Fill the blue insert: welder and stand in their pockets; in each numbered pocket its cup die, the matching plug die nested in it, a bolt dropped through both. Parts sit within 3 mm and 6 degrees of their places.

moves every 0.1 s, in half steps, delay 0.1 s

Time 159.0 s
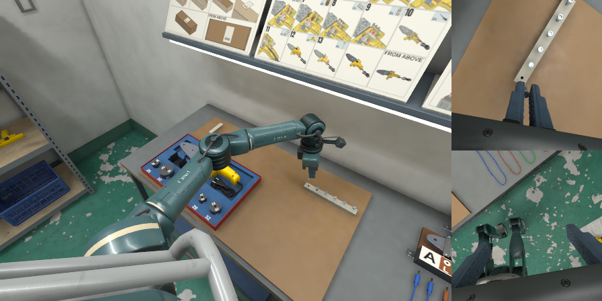C545 R580603221501600500547500412110e542564159 L571662379522597492463501407009e489614362

L403488474498522501500e397490544
L396498471498524501500
L393502471498524501500
L393502471498524501500
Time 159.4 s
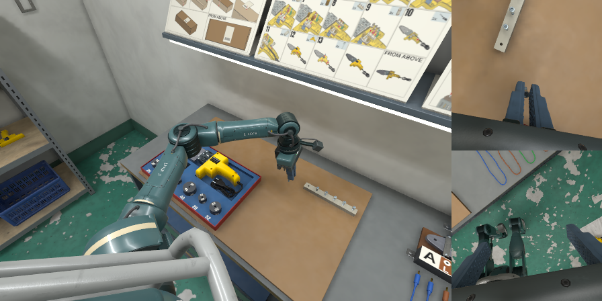C545 R580603221501600500547500412110e542564159 L550659374521597489448502415009e467612372

L395502470498524501500
L395502470498524501500
L395502470499524503500
L393502471499524503500
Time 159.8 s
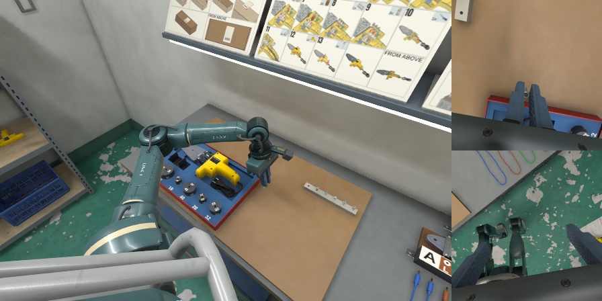C545 R580603221501600500547500412110e542564159 L527659367519597486434502425009e445614375

L394502473498524501500
L393502471498524501500
L395502470498524501500
L399506472498524501500
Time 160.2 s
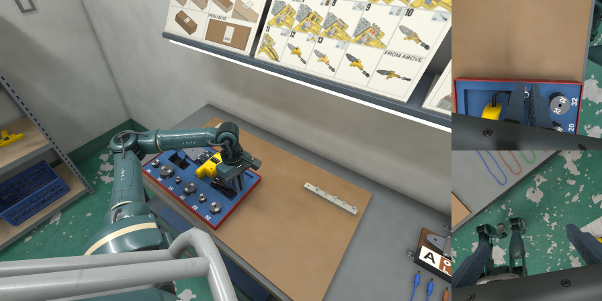C545 R580603221501600500547500412110e542564159 L504660361516597483422502438009e424617371

L405514475498522501500
L426522480498516501500e434514463
L458530488499510503500e462512475
L482528495e487508487
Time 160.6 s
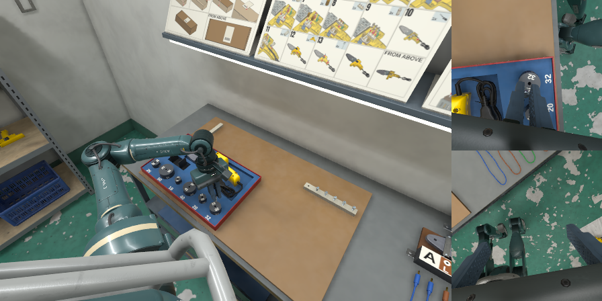C545 R580603221501600500547500412110e542565159 L486664356513597481414502449009e406619363

hold
hold
hold
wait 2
L502502499
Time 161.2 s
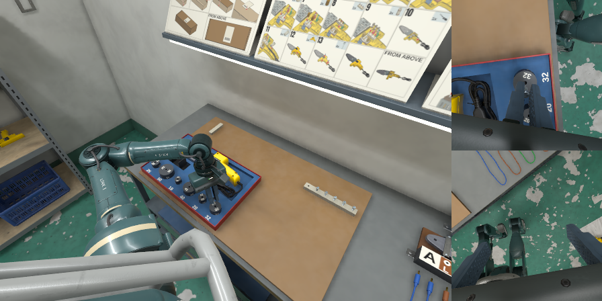C545 R580603221501600500547500412110e542565159 L485666356512597481413501450009e404620362

L504502495
L507502493
L507504493
L502508496
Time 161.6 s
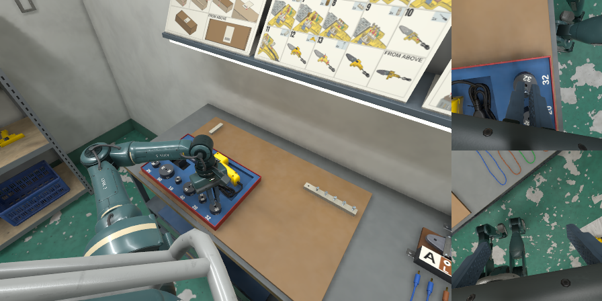C545 R580603221501600500547500412110e542565159 L486666355512597481413501450009e405620362

L500510500
L500510500
L500510500
L500510500
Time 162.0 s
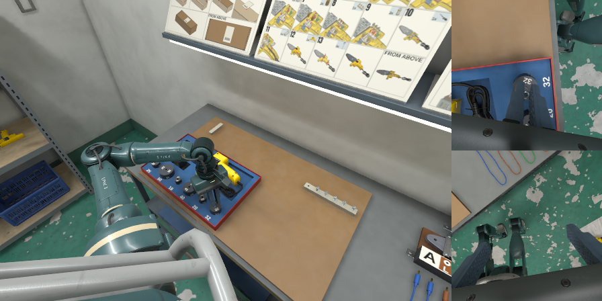C545 R580603221501600500547500412110e542565159 L486668354512597481413501450009e405620362

L500510500
L500510500
L500510500
L500510500
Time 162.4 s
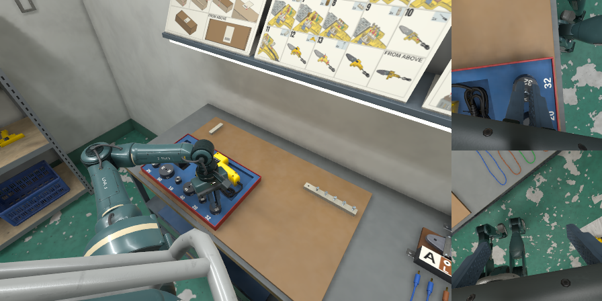C545 R580603221501600500547500412110e542565159 L486671354512597481413501450009e405620362

L500510500
L500510500
L500510500
L500510500
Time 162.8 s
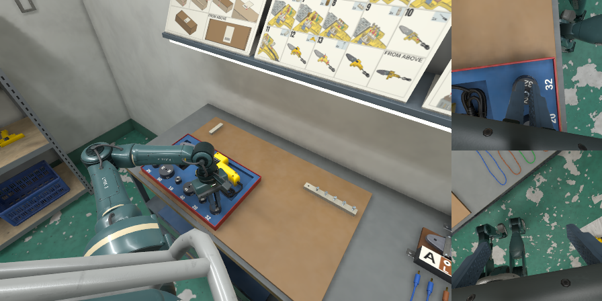C545 R580603221501600500547500412110e542565159 L486673354512597481413501450009e405620362

L500508500
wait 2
L500500500
hold
L500500500500500500515
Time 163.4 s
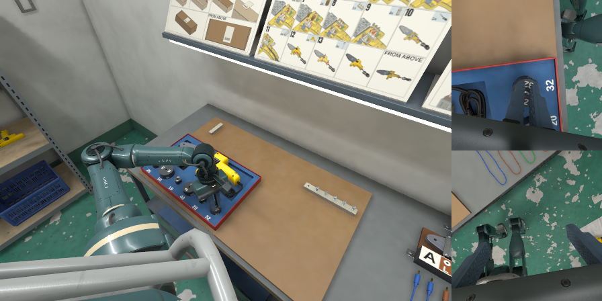C545 R580603221501600500547500412110e542565159 L486674354512597481413501450009e405620362

hold
hold
hold
hold
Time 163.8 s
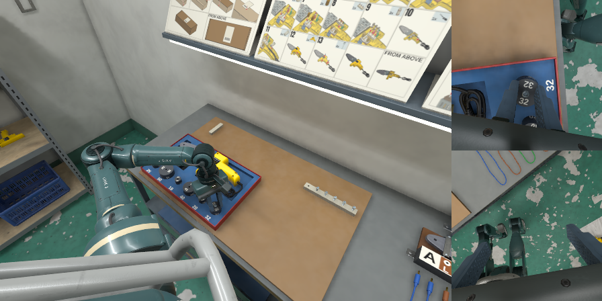C545 R580603221501600500547500412110e542565159 L486674354512597481413501450024e405620362

L500498500
L500486500
L503470501
L519458504500494500500
L546452510500488500500
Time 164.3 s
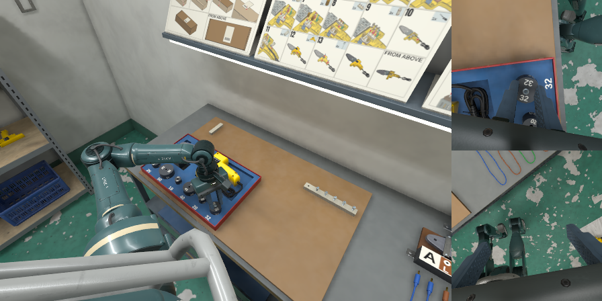C545 R580603221501600500547500412110e542565159 L487670355512597481414501450024e405620362

L572460517500482500500
L590482519500478500500
L598498520500474500500e585486532
L599504522501474497500e587484525
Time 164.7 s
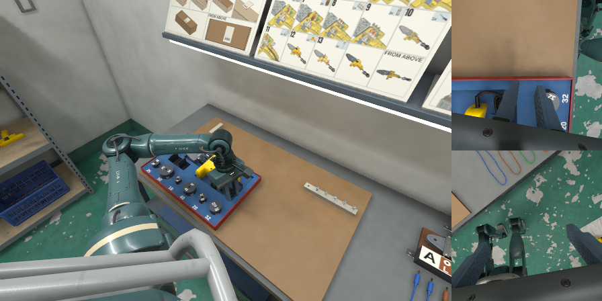C545 R580603221501600500547500412110e542565159 L501663358514597482420500439024e419618369

L601506524501474497500e591484520
L601506524502472499500
L602504522502472499500
L599504522500474500500
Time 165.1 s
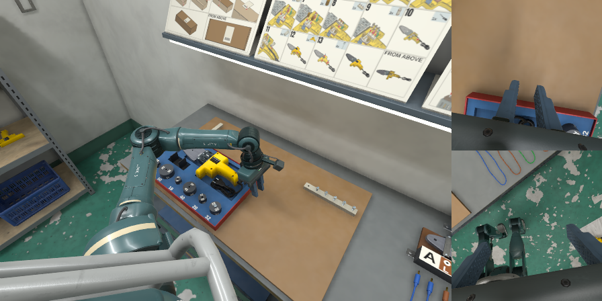C545 R580603221501600500547500412110e542564159 L525664363518597486436501423024e438615374

L599504522500474500500
L599506522502474499500
L601506524502474499500
L599504525501474497500e592492479
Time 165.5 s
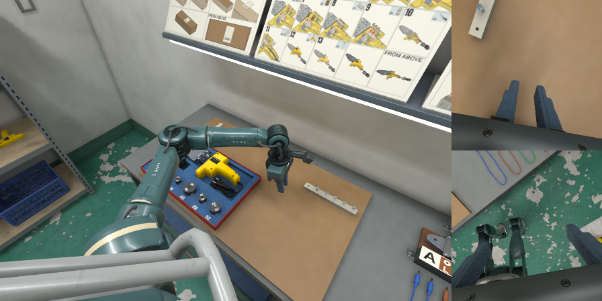C545 R580603221501600500547500412110e542564159 L545665367520597489450500413024e459614374

L599504525501472497500
L601504524502472499500
L595510522502474499500
L589516521502476499500
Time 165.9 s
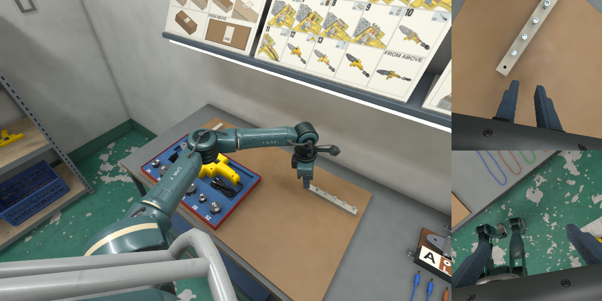C545 R580603221501600500547500412110e542564159 L567665372522597493469500405024e480613367

L568522519502482499500
L538530510502490499500
L514526507
hold
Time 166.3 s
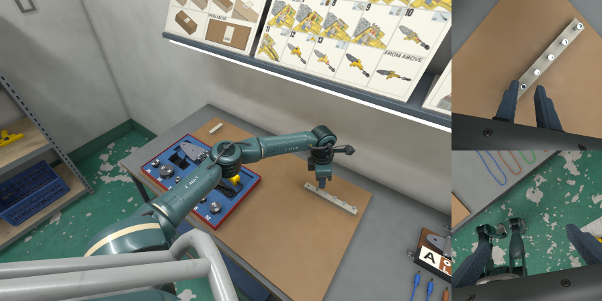C545 R580603221501600500547500412110e542564159 L582671375523597496483500402024e497616357

hold
hold
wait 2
L501516502
L501530502
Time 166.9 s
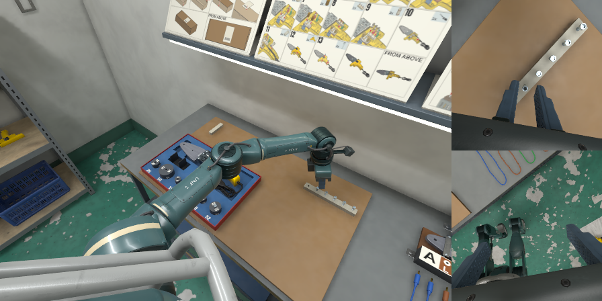C545 R580603221501600500547500412110e542564159 L582671376523597496482500402024e497617357

L500532500
L500526500
L500516500
hold
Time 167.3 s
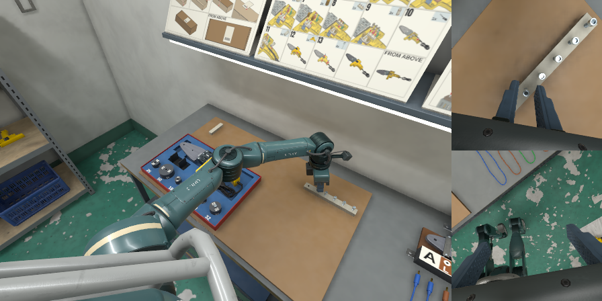C545 R580603221501600500547500412110e542564159 L582678376523597496482500402024e498620356

hold
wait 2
L500500500500500500476
hold
hold
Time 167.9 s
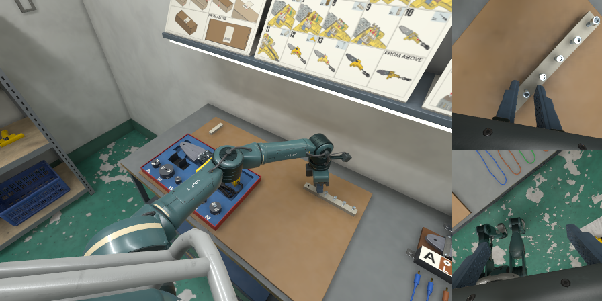C545 R580603221501600500547500412110e542564159 L582678376523597496482500402019e498620356

hold
hold
hold
L500490500
L500472500
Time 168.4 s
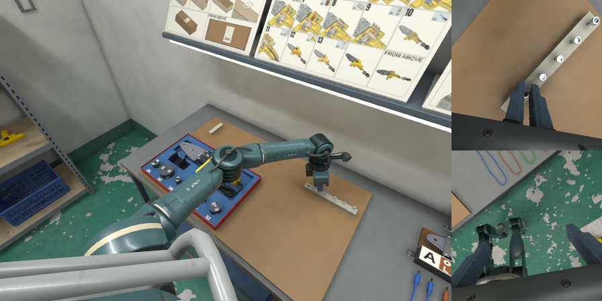C545 R580603221501600500547500412110e542564159 L582678376523597496482500402009e498620356

L497448499
L494430499
L476430497500502500500
L449442496500504500500
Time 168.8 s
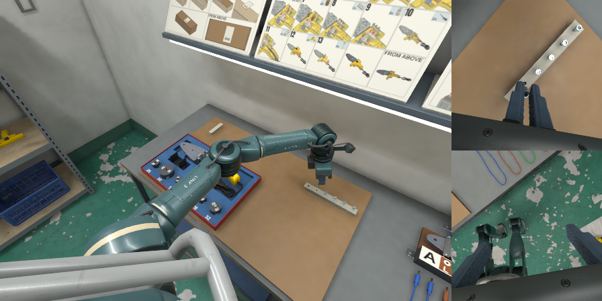C545 R580603221501600500547500412110e542564159 L581668376524597496482501402009e496616357

L423462494498506501500
L405484492498510501500
L400498491498510501500
L398502492498510501500
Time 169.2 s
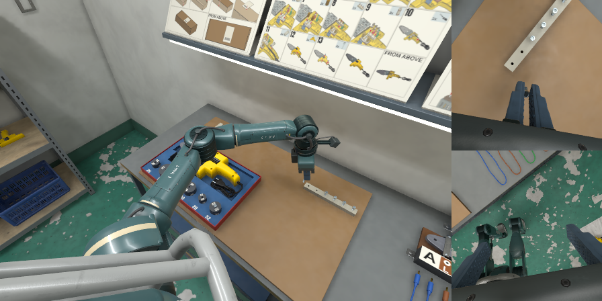C545 R580603221501600500547500412110e542564159 L566659374523597496478501403009e479611368

L397502490500510500500e395498528
L397500490500510500500
L397500490498510501500
L396502493499510503500
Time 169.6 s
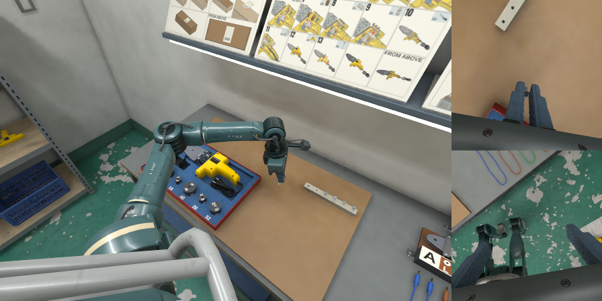C545 R580603221501600500547500412110e542564159 L541659372523597494470501405009e456611374

L398502492499510503500
L398502492498510501500
L398500492498510501500
L395500491498510501500
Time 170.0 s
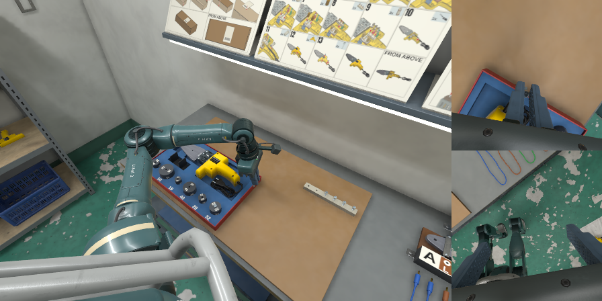C545 R580603221501600500547500412110e542564159 L519660370522597492463501407009e435614374

L397502490500510500500
L398502492501510502500
L398500492499510503500
L398500492498510501500e412524446
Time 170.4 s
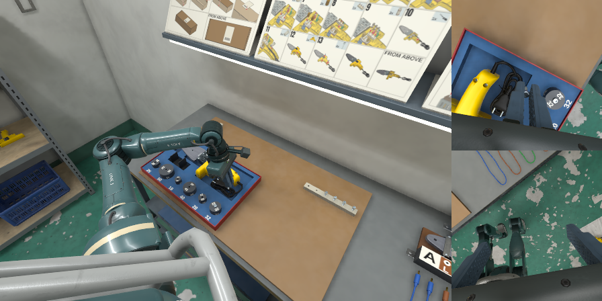C545 R580603221501600500547500412110e542564159 L496660368522597491456502410009e413618367

L402508491498508501500e420528443
L412518492498508501500e425528440
L433526494e444520449
L464532498500504500500
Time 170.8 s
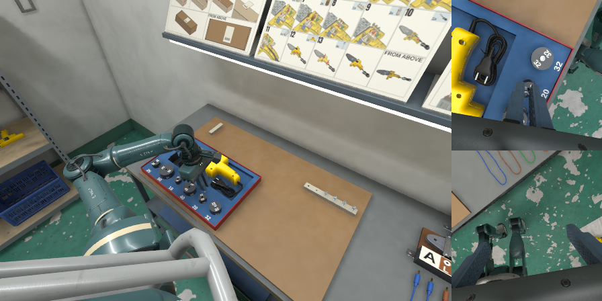C545 R580603221501600500547500412110e542564159 L478662366521597489451501413009e395624354

L487528499
hold
L500502500
hold
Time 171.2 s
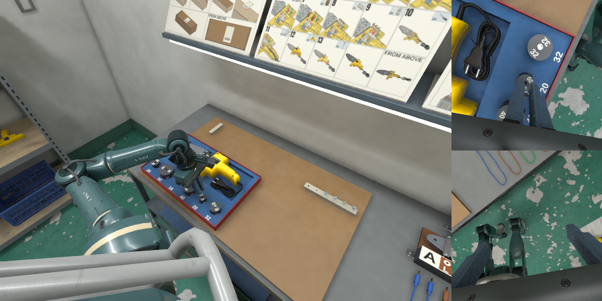C545 R580603221501600500547500412110e542564159 L473667366521597489450501414009e391625350

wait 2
L503500501502500499500
L508502497503500498500
L509502496505500497500
L506506498
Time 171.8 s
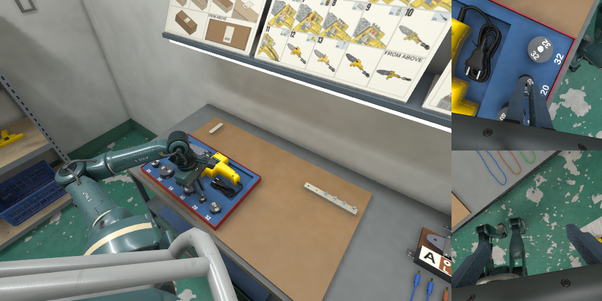C545 R580603221501600500547500412110e542564159 L474667366522597491450503414009e391625350

L502510499
L500510500
L500510500
L500510500
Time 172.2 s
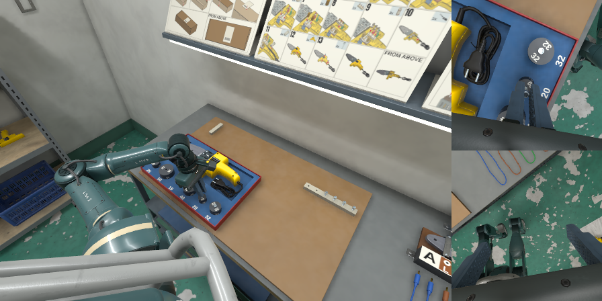C545 R580603221501600500547500412110e542564159 L474669365523597492450504414009e390625350

L500510500
L500510500
L500510500
L500510500
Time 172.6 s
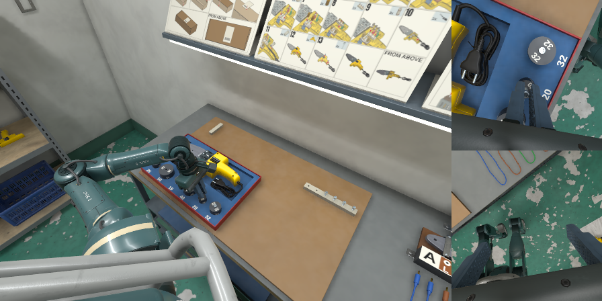C545 R580603221501600500547500412110e542564159 L474671365523597492450504414009e390624350

L500510500
L498510501
L498510501
L500510500
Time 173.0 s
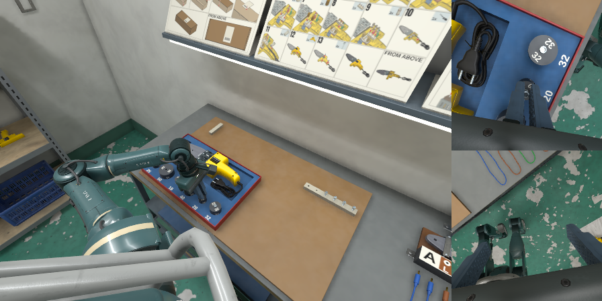C545 R580603221501600500547500412110e542564159 L474673366523597492450504414009e390624349

L500510500
hold
hold
hold
L500500500497500502515
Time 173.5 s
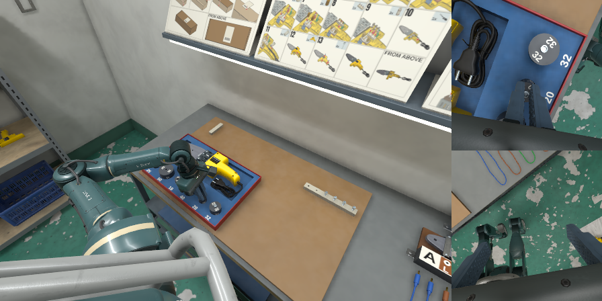C545 R580603221501600500547500412110e542564159 L474675365523597492450504414009e390624349

L499500498495500503500
L499498498497500502500
L502492499
L503476501e505508504
